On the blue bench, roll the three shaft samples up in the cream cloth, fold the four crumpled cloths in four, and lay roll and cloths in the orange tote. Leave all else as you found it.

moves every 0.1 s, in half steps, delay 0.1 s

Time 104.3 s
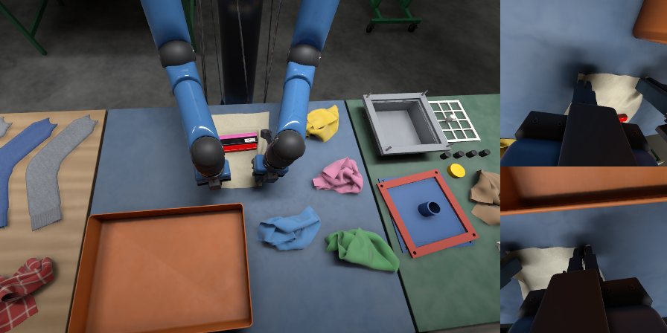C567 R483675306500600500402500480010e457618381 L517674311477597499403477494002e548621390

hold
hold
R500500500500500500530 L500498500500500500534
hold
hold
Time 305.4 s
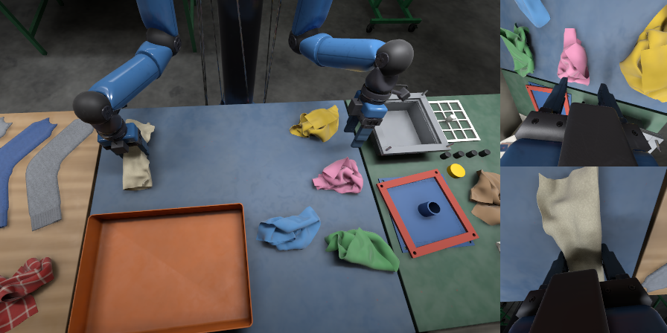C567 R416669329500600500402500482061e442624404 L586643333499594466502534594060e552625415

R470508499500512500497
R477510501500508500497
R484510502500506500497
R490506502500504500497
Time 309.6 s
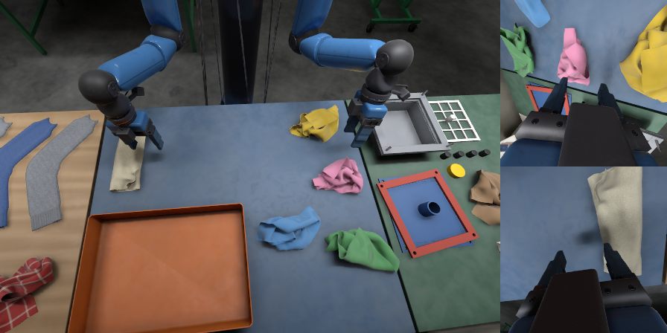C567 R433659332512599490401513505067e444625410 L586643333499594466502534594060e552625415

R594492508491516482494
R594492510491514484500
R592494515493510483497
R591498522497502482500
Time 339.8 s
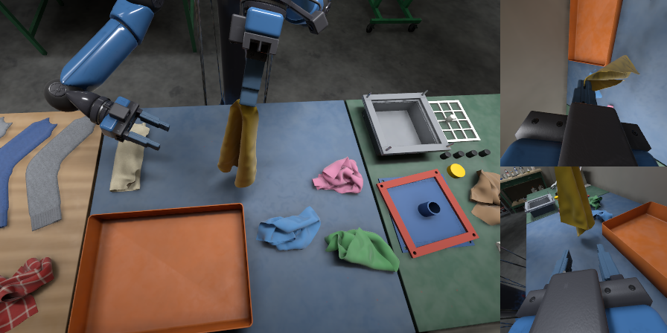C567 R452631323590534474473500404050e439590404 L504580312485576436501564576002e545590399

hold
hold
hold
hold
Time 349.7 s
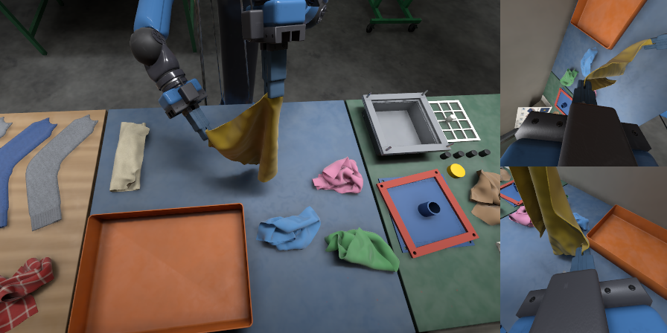C567 R482621319554554435437475427002e443588437 L516578316510582443462556574002e541588395

R484466509504488522500 L515500511503516503500
R485466510503488523500 L514502514504516505500
R485466510503490523500 L514502514504516505500
R486468512504490522500 L512506514504514505500
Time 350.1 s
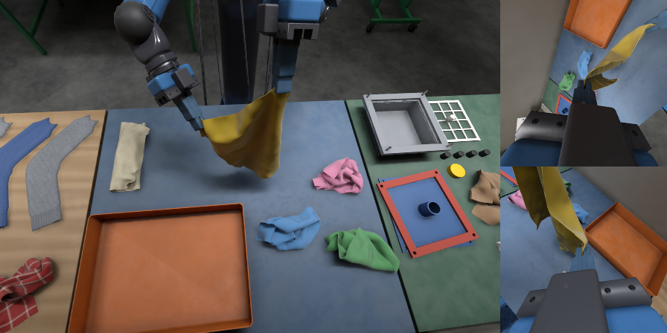C567 R478613321549564441448468421002e444589435 L519578318500583445470553580002e544589397

R486470514505490524500 L511510517504514505500
R487472516505490524500 L511510517504516505500
R487472516504488522500 L512510519504516505500
R488474518503488523500 L510512520504516505500
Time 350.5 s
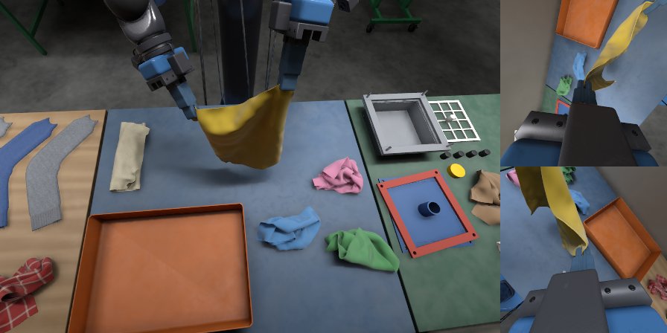C567 R475607325541574447460462416002e444589431 L522580322491585448478549584002e548590401

R490476519503488523500 L511518522504516505500
R491478521504490522500 L510520524504514505500
R489480522504490522500 L508522525506514504500
R490480523504488522500 L508524525506516504500
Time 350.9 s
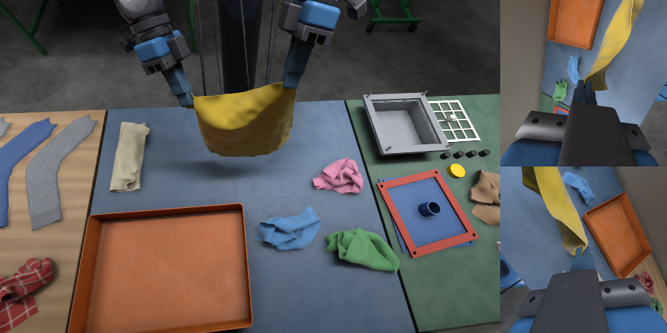C567 R473602329532582452474459413002e443590428 L524584327482586452486546588002e551591407

R491482525504488522500 L509526527504516505500
R493484525503490523500 L507530529503516503500
R494486524503490523500 L506530530503514503500
R494488524504490520500 L504528526504512505500
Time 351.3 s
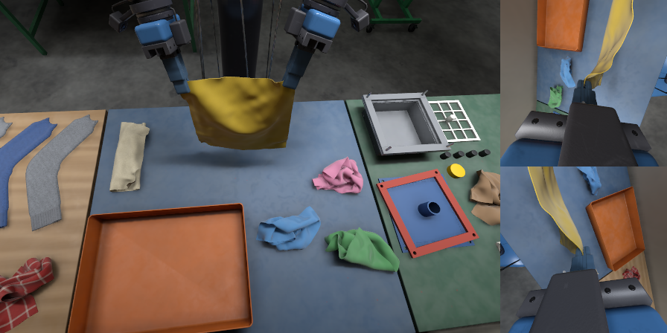C567 R471598335520588457490458410002e443590425 L526591334473587458496542590002e554591419

R496490521504492516500 L502524521503512503500
R497492514503494512500 L502518516503508501500
R497496510501496508500 L502512510501506502500
R500498504501498504500 L500506506
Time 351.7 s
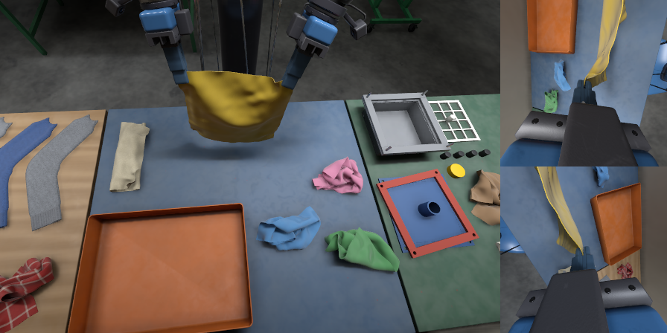C567 R470596338514590459498459409002e442590424 L526595337469587461501541591002e555590424

hold
hold
hold
hold
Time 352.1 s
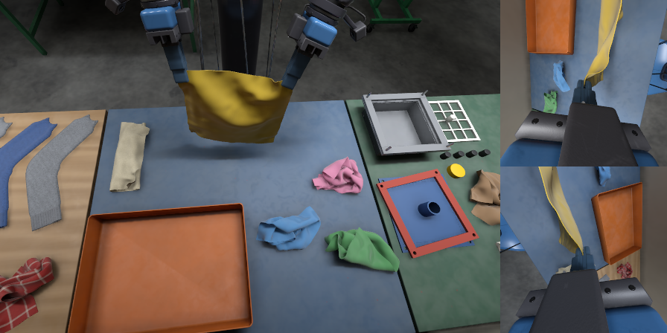C567 R470596339513590459499459409002e442590423 L526596338468587462501541591002e555590425

hold
hold
hold
hold
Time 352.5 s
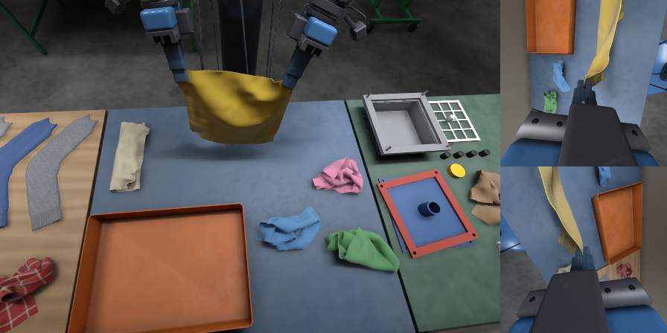C567 R470596338513590459498459409002e442590423 L526596338469587462501541591002e555590425

hold
hold
hold
hold
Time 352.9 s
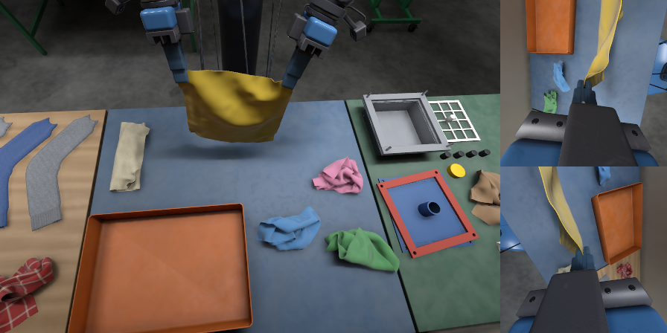C567 R470596338513590459498459409002e442590423 L526596338469587462501541591002e555590425

hold
hold
hold
hold
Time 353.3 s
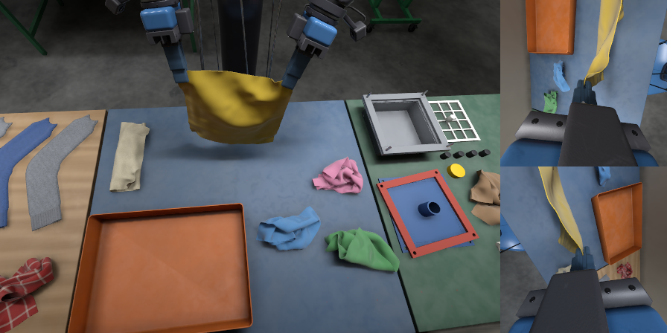C567 R470596338513590459498459409002e442590423 L526596338469587462501541591002e555590425

hold
hold
hold
hold
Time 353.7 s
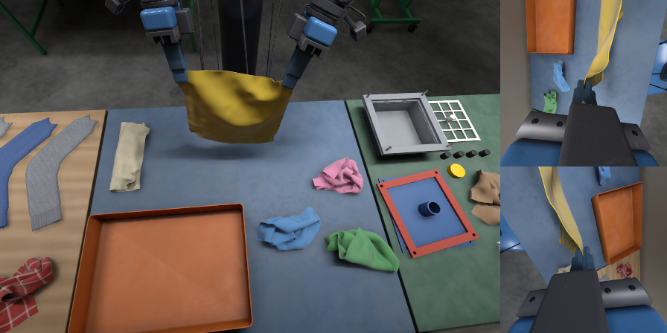C567 R470596338513590459498459409002e442590423 L526596338469587462501541591002e555590425

hold
hold
R498506505 L501508504502500499500
R496516510 L504516509
R495524515503500501500 L506524515503500501500
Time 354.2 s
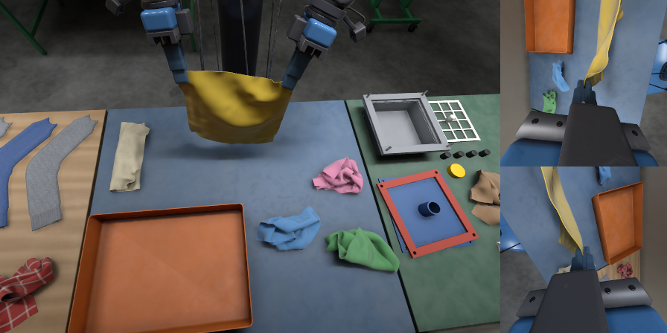C567 R470597339513590459498459409002e442590424 L527597338469587462501540592002e555590426

R494530517504500500500 L508530520504500500500
R491542521506500500500 L510540520506500500500
R490548519508500499500 L509550518508500499500
R494548500509498501500 L506550500508500499500
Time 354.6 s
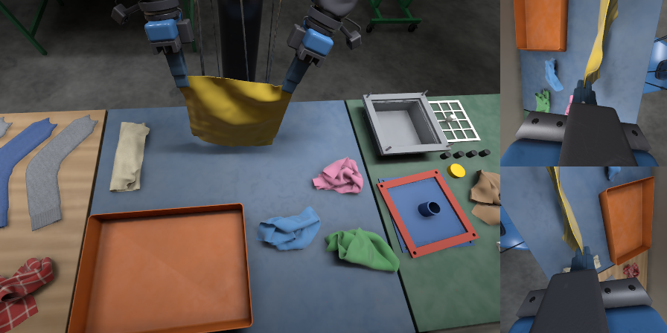C567 R468605343513592463498463407002e440589431 L528605342468588466501537593002e556589432

R496544480509498501500 L503544480508500499500
R499540464509500501500 L500540463508500499500
R499536455506500500500 L501536454508500499500
R500532451506500500500 L500532452506500500500
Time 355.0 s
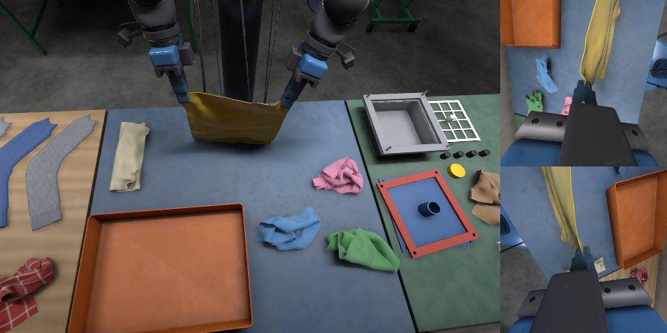C567 R467614338513594469499469405002e442590429 L529614337469591471502531595002e555589430

R500528452504500500500 L500528452504500500500
R498528453504500500500 L498528453504500500500
R498528453504500500500 L498528453504500500500
R498530453504500500500 L500530452504500500500
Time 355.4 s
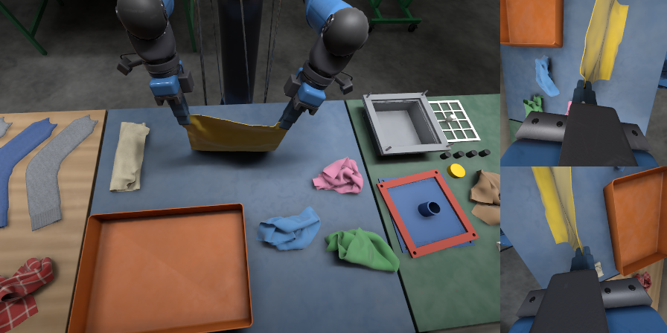C567 R467622326514595473499473404002e445591416 L529622325469592475502527596002e553591416

R498532453504500500500 L500530452504500500500
R500532452504500500500 L500532452504500499500
R500532452504500500500 L501532454504500499500
R499532455504500500500 L499532455504500500500
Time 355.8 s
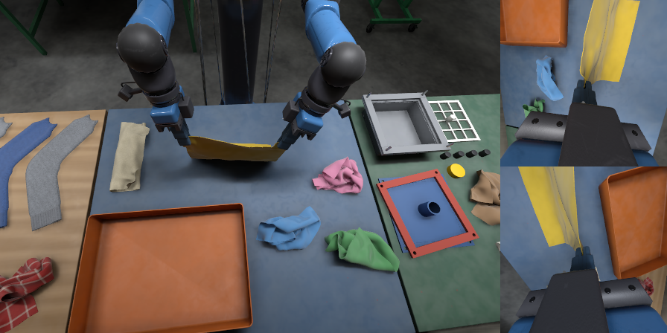C567 R467629317513596477499477403002e446591409 L529628316469593478502524597002e553591408

R499530455 L499532455504500500500
R499532455502500499500 L500534457504500499500
R500536457504500499500 L500536457
R498538458 L498536458502500499500
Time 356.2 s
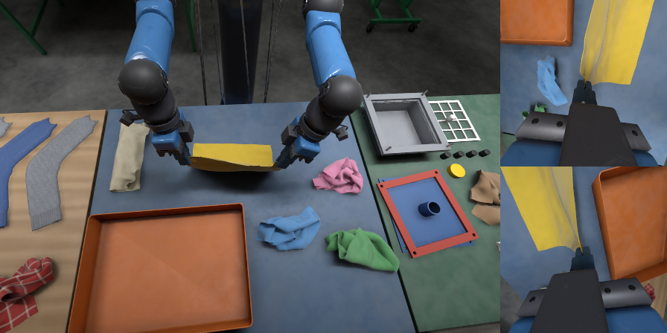C567 R467636307514597479499479402002e448590399 L528636306469593481502520598002e552590398

R499538460503500501500 L501536459
R499536460 L501538459503500501500
R499536460 L499538460
R499532464502500499500 L499532464502498499500
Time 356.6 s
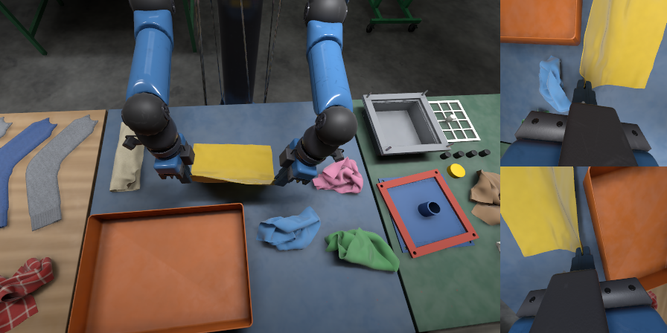C567 R467646296514597481499481402002e449587387 L528646296468593483502518598002e552587385

R499526470 L500526472
R500518478 L500518478502500499500
R501512487 L501512487
R500504494 L501504493
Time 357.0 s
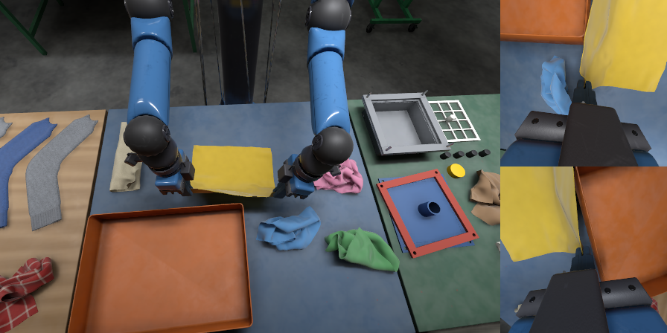C567 R467651291514597482499482402002e449585381 L528650290469594484502517599002e551584379

hold
hold
R501500502
hold
hold
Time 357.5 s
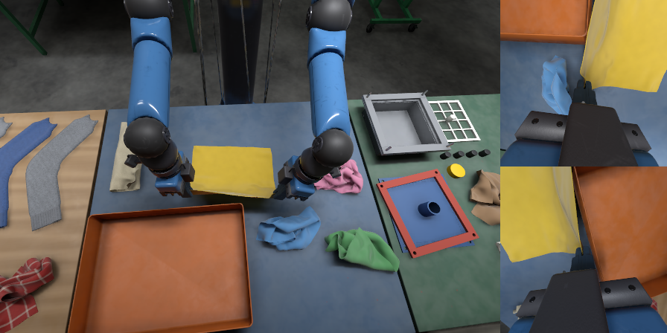C567 R467651291514597482499482402002e449585380 L528651290469594484502517598002e551584378

hold
R500498506 L499498507498500501500
R500496515498500501500 L499496513
R499494524496500500500 L498494522496500500500
R499492529494500500500 L499492530493500499500
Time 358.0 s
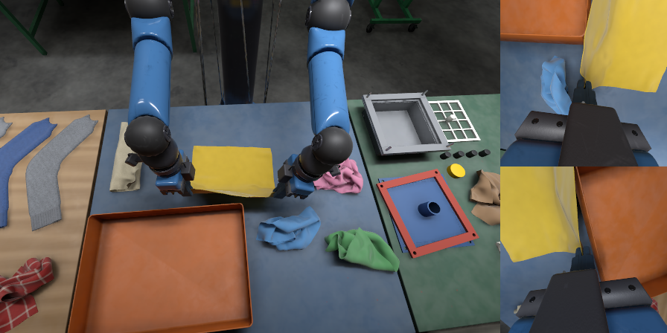C567 R467650292514597482499481402002e449585382 L528650291469594483501518598002e551585381

R498492538492500501500 L499494539491500499500
R498492544489500500500 L497492542489500500500
R498496544487500499500 L498496544487500501500
R498500544485500500500 L499500546486500501500
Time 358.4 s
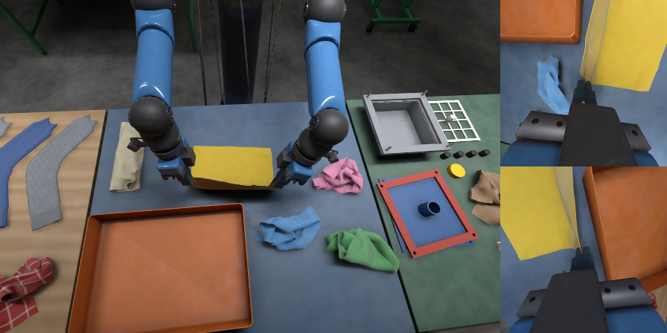C567 R466649300514596475499475403002e448589394 L528649299469592477502525597002e552589392

R498504544485500500500 L499504546484500502500
R498506544485500500500 L498506544483500500500
R498510544483500500500 L497510542483500500500
R497514542483500500500 L497514540483500500500
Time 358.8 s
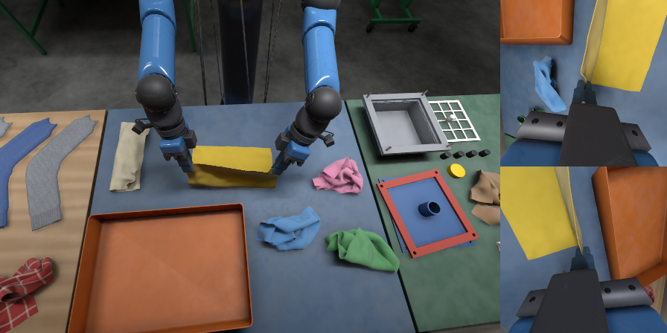C567 R466649310514592465499464407002e446591409 L528649309469589466501536593002e553591408

R497518540483500500500 L497518540483500500500
R498520538483500500500 L497520540485500500500
R498524538483500500500 L498524538483500500500
R499526535483500500500 L499528535483500500500
